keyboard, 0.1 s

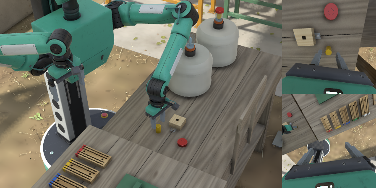R -306 1015 1196, 0 100 0, -69 0 -72, 110. L 17 1393 1389, 0 100 0, -69 0 -73, 48. Camera 1455, -3 66 75, 100 4 0

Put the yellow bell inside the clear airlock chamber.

L> f4
